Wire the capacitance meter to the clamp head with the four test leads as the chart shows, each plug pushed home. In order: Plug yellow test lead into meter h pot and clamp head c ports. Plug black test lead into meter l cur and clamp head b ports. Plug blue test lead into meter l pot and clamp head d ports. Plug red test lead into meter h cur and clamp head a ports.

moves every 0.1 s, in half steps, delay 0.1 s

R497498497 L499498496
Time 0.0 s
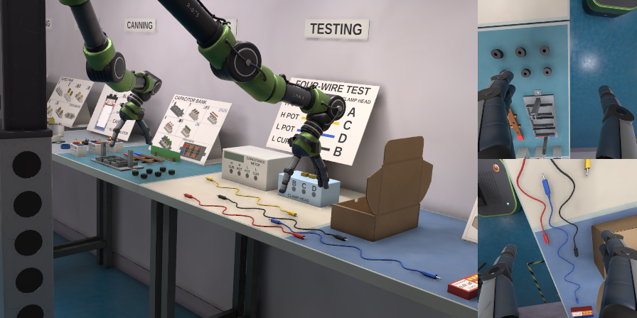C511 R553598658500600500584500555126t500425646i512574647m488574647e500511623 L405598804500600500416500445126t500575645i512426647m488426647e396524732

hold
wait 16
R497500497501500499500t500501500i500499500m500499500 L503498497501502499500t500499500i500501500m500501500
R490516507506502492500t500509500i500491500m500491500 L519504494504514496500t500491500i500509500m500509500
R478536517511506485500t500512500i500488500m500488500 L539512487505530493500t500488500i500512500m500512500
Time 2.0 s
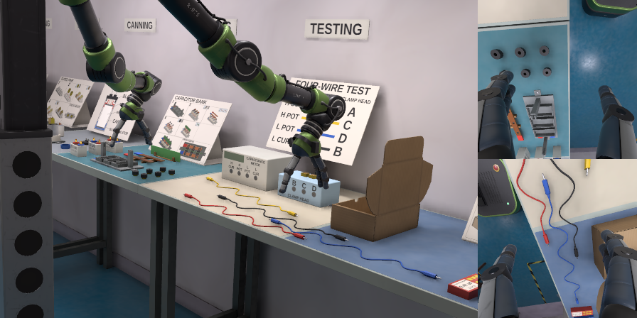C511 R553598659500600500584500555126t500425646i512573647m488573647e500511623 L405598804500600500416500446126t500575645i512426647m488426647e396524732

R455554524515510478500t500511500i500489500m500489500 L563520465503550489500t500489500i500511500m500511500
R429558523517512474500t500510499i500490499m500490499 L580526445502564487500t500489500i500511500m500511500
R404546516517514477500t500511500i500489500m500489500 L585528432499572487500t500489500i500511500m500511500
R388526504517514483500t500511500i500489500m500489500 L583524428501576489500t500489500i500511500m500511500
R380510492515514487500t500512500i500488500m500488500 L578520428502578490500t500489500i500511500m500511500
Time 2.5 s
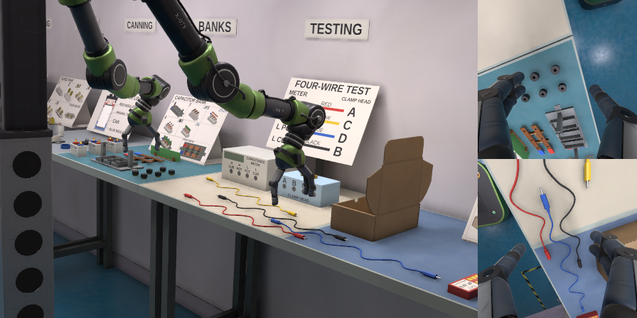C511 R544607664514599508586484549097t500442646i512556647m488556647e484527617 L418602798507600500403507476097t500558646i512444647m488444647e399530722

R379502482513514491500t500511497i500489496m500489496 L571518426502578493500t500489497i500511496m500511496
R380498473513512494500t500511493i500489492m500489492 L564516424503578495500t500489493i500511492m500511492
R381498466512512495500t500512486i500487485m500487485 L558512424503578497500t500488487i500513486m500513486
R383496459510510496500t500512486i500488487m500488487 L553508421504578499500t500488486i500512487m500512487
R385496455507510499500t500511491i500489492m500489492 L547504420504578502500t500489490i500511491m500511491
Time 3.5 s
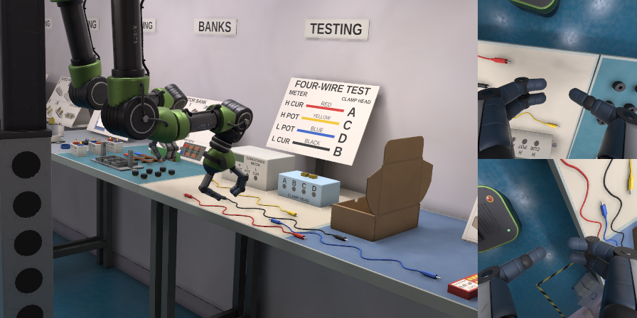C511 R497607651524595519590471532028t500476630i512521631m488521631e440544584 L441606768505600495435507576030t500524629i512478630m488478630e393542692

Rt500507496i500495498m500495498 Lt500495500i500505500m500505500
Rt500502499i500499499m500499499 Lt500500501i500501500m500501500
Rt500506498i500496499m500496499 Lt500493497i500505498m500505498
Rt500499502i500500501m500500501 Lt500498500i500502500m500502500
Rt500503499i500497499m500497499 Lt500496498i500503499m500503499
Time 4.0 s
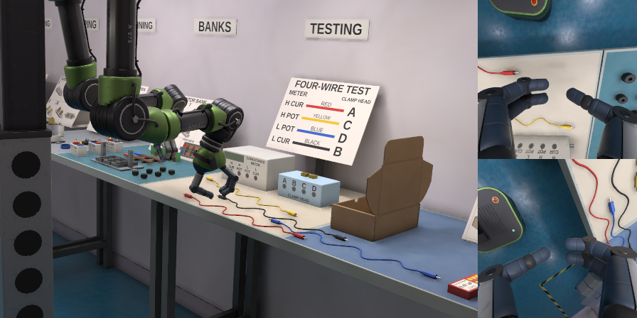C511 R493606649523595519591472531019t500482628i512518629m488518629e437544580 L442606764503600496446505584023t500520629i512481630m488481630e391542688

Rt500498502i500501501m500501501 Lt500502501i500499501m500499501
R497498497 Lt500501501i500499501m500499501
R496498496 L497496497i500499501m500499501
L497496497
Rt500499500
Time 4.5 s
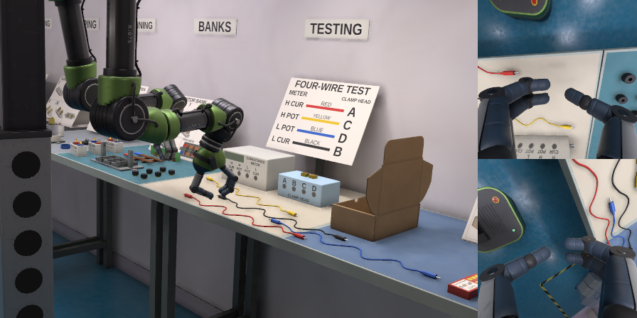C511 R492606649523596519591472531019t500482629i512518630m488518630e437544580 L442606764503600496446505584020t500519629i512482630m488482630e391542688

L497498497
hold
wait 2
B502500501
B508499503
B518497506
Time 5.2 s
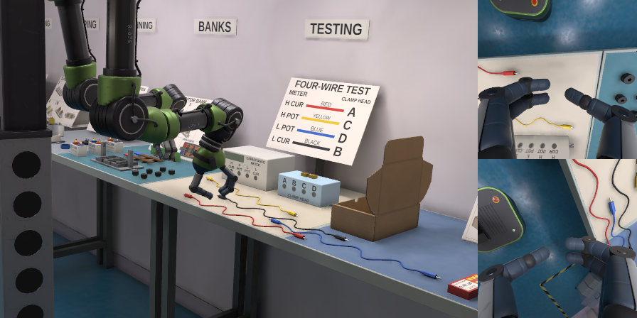C511 R492606649523595519591472531020t500481629i512518630m488518630e437544580 L442606764503600496445505584020t500519629i512482630m488482630e391543688

B527496509
B535495512
B542495514
B549494516
B553494517
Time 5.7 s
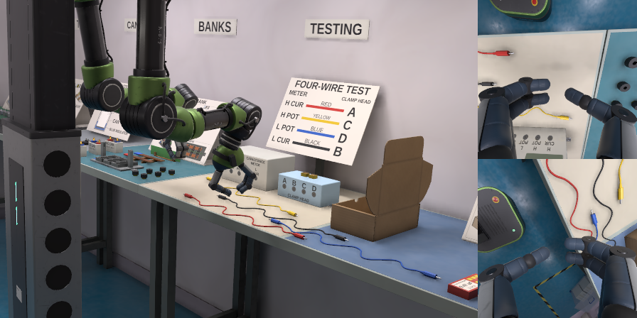C511 R507606661522595520590472535020t500481629i512518630m488518630e452544589 L452606774504600496442505581020t500519629i512482630m488482630e402543695

B555493519
B556493519
B555493519
B553494518
B550494517
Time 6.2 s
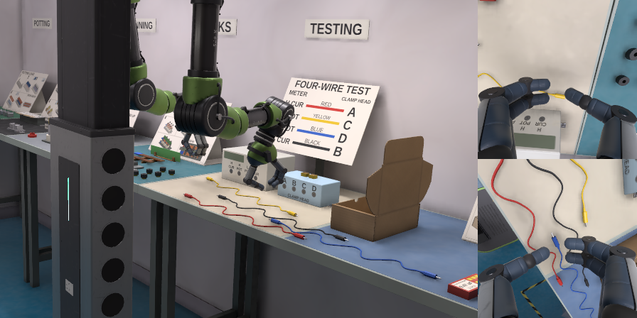C511 R531606683520596521587472541020t500481629i512518630m488518630e481544606 L468606791504600496436505577020t500519629i512482630m488482630e424543709

B545494515
B538495513
B530496510
L496496496500500500500 B522497507
B513498504
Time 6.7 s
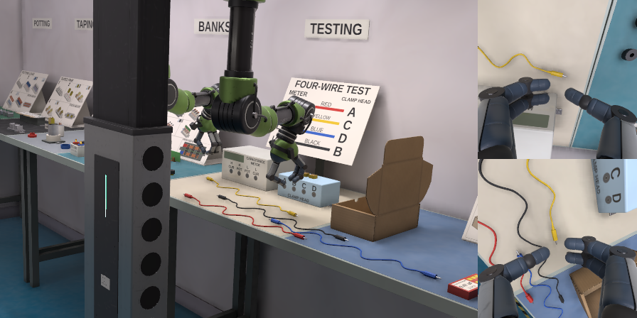C511 R547606699519596522585473545020t500481629i512518630m488518630e502544621 L478606805504600496433505574020t500519629i512482630m488482630e439543720

hold
hold
hold
hold
hold
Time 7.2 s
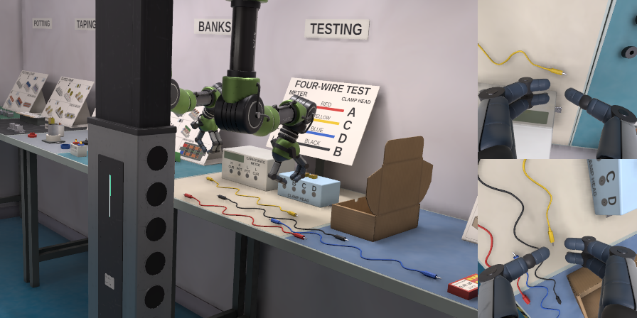C511 R547606700519595523585472545020t500481629i512518630m488518630e505544623 L479605805504600496432505573020t500519629i512482630m488482630e441543722

hold
L500500500
hold
hold
hold
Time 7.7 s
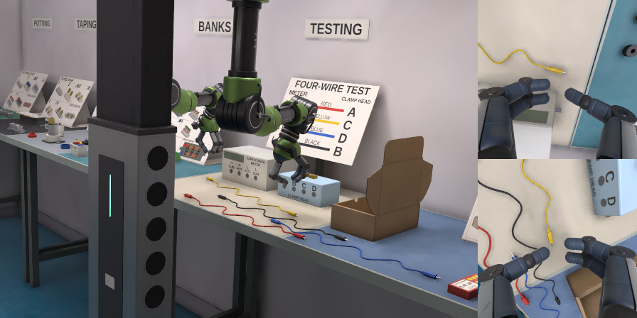C511 R548606700519596522585472545020t500481629i512518630m488518630e505544623 L479606806504600496432505573020t500519629i512482630m488482630e442542723

hold
hold
hold
hold
hold
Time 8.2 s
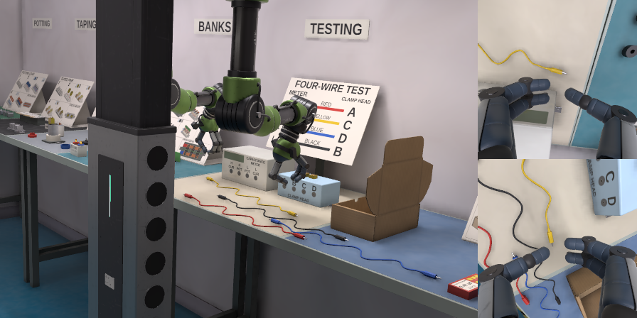C511 R548606700519596522585472545020t500481629i512518630m488518630e505544623 L479606806504600496432505573020t500519629i512482630m488482630e442542723

hold
hold
hold
R501512499497498503500 L496518501
R504528499491498505500 L493542507
R507550499487496509500 L489570512
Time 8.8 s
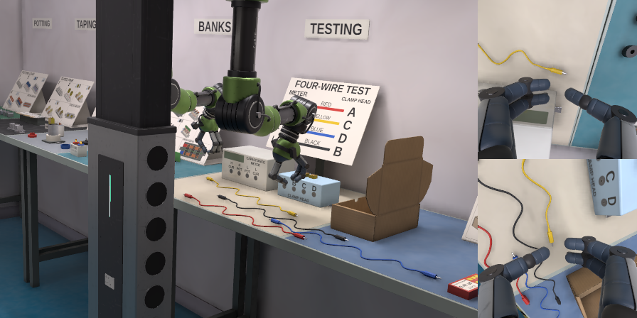C511 R548606700519596522585473546020t500481629i512518630m488518630e505544624 L479606806504600496432505573020t500519629i512482630m488482630e442542723

R508564500481494512500 L489586518
R508574500478492514500 L490598519
R510576499476492516500 L492598515
R507562499481494515500 L495580510
R506542497485496511500 L498556504
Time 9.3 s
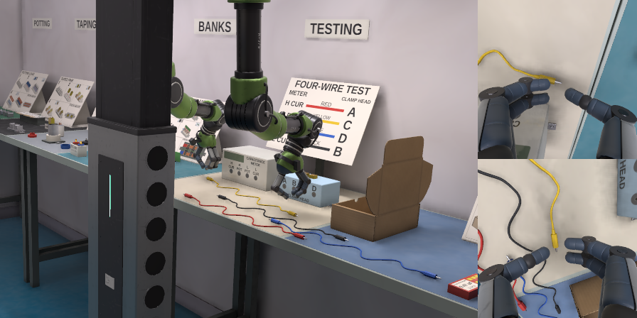C511 R550620700510599510584486552020t500481629i512518630m488518630e512544633 L477624809503600496432506573020t500519629i512482630m488482630e444541728

R503522497 L500532500
R500508497 L497516497
L488506487
L480504480
L479496479
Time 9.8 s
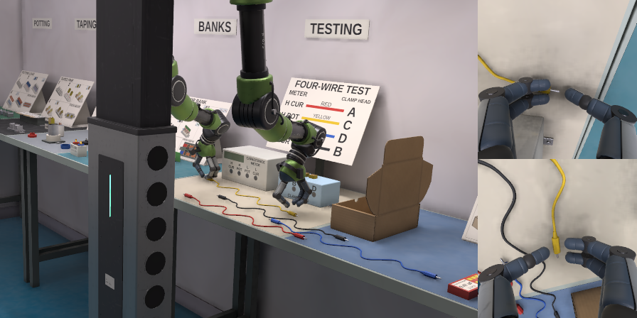C511 R550625700505600504584493554020t500481629i512518630m488518630e515543639 L477631810504600496432506573020t500519629i512482630m488482630e446540731

L484486485i500500501m500499502
L492478491500488500500
L496470496500472500500
L500468494500448500500
L502468493500432500500
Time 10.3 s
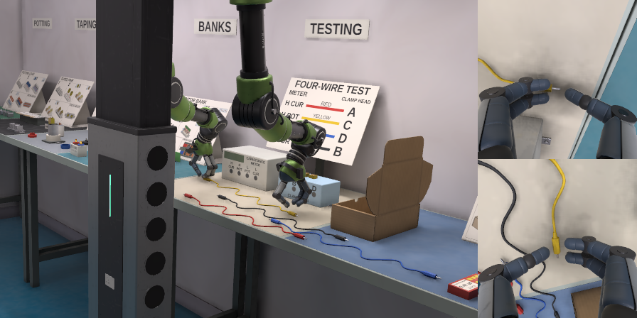C511 R550625700505600504584493554020t500481629i512518630m488518630e515543639 L474629807504600496428506569020t500519629i512482631m488482631e443542727

L505478490500420500500
L508488488499416501500
L511496488499414501500
L511500488499414501500
L512500489499414501500
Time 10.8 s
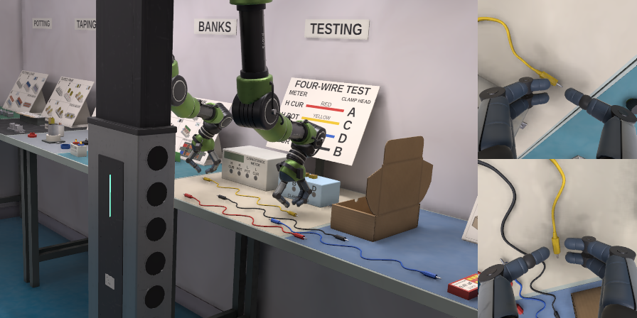C511 R550625700505600504584493554020t500481629i512518630m488518630e515543639 L475625806506600499403506523020t500519629i512482631m488482631e447540732

L511500488499414501500
L512500487500416500500
L512500487500416500500
L512500487500414500500
L512500489500418500500
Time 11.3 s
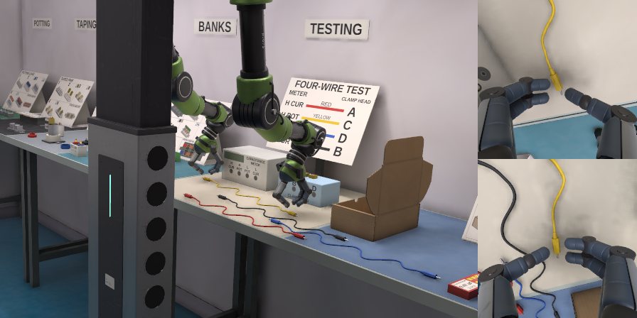C511 R550625700505600504584493554020t500481629i512518630m488518630e515543639 L478626804505600503407506463020t500519629i512482631m488482631e451537739

L508500491497434500500
L505500493497454500500
L503498495499474499500
L502498496500488500500
hold
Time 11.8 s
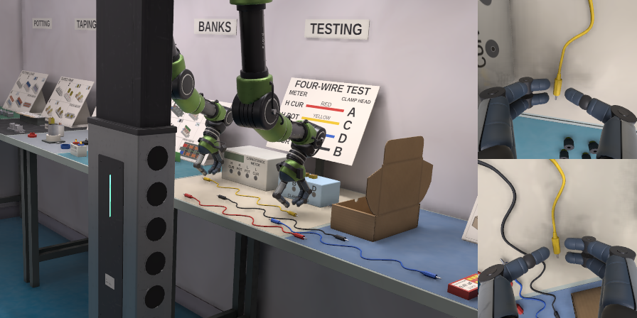C511 R550625700505600504584493554020t500481629i512518630m488518630e515543639 L480626802504600504432505427020t500519629i512482631m488482631e452536743

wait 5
R501500499
hold
hold
R499500499
hold
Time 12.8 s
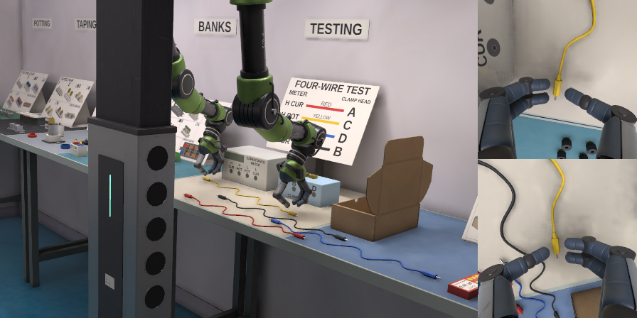C511 R551625700505600504584493554020t500481629i512518630m488518630e516543639 L480626802503600504433505426020t500519629i512482631m488482631e452536743

hold
R499512499499498501500 L500512500500506500500
R499526499 L500524503500512500500
R500538500499498501500 L500534503500512500500
R499540499 L501536501
R499534499 L500532500
R500524497 L500522497
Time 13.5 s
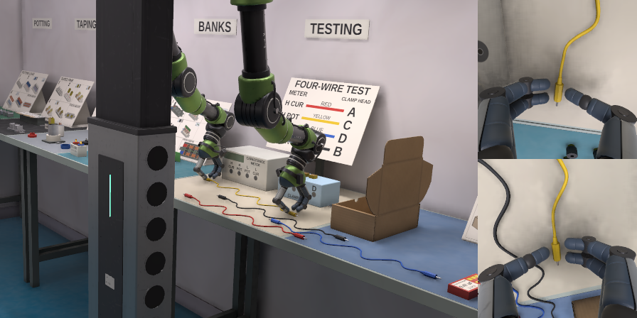C511 R550631700505600503583495555020t500481629i512518630m488518630e517542642 L480631803503600504429505430020t500519629i512482631m488482631e453534746

R500514497 L499512499m500500499
R501512499t500499502 Lt500501502
Rt500498503 Lt500502503
Rt500497504 Lt500503504
hold
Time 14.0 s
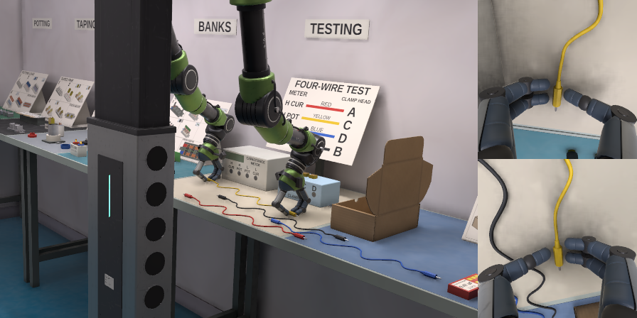C511 R550633700504600503583495555018t500483627i512518630m488518630e518542643 L480632803503600504429505430019t500517627i512482631m488482630e455532748

Rt500497505 Lt500504504
Rt500502503i500495500m500495500 Lt500498503i500505500m500505501
Lt500498502
Rt500503502i500495500m500495500 Lt500498502i500505500m500505500
Ri500495500m500495500 Lt500498502i500505500m500506500
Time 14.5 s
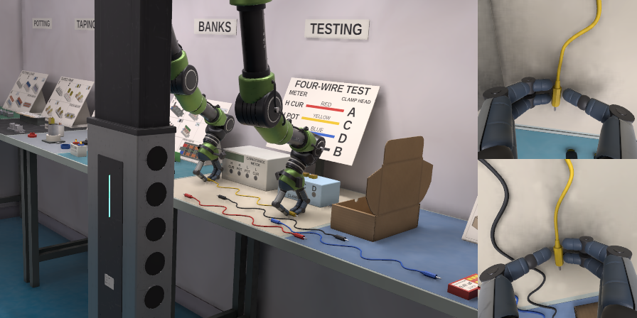C511 R550632700504600503583495555013t500484628i512514630m488514630e518542643 L480632802503600503429505430013t500516627i512486631m488485631e455533748

Rt500502502i500495500m500495500 Lt500498502i500505500
Rt500502502i500495500m500495500 Lt500498502i500505500m500505500
Rt500498502i500495500m500501500 Lt500502502i500501500m500501500
Rt500501501i500499499m500498499 Lt500497499i500503497m500504497
Rt500506498i500496497m500495497 Lt500492496i500507495m500507495
